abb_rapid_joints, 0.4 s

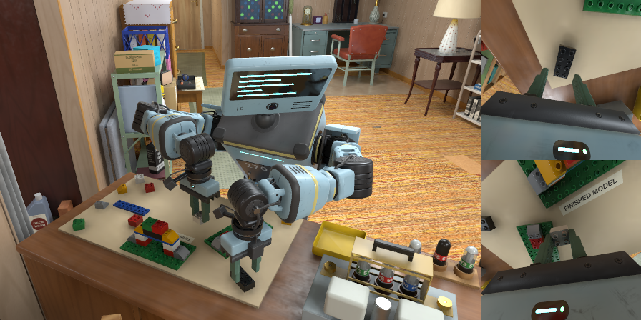R joints 154 15 -99 83 -67 91 82, 556 -37 90, 0 -1 -100, -26 -96 1, 30. L joints 146 20 -99 61 106 -94 -79, 668 157 60, -1 -2 -100, -87 49 0, 48. Torso joints 184. Base. Camera 1234 415 682, -80 -39 -46, -44 90 0
T_ROB_R: MoveAbsJ [154.3,14.7,-98.9,83.3,-66.9,90.7,82.1], vmax, fine, tool0;
T_ROB_R: g_MoveTo 30.5;
T_ROB_L: MoveAbsJ [146.4,19.9,-99.3,61.3,106.0,-93.9,-78.5], vmax, fine, tool0;
T_ROB_L: g_MoveTo 48.0;
Set_torso [184.1];
Set_base [0.0,0.0,0.0];

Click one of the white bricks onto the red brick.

T_ROB_R: MoveAbsJ [153.1,3.6,-100.1,76.6,-65.6,87.9,90.1], vmax, fine, tool0;
T_ROB_R: g_MoveTo 0.0;
T_ROB_L: MoveAbsJ [146.2,19.8,-99.3,61.3,106.0,-93.7,-78.5], vmax, fine, tool0;
Set_torso [185.0];
Set_base [0.0,-0.1,0.0];
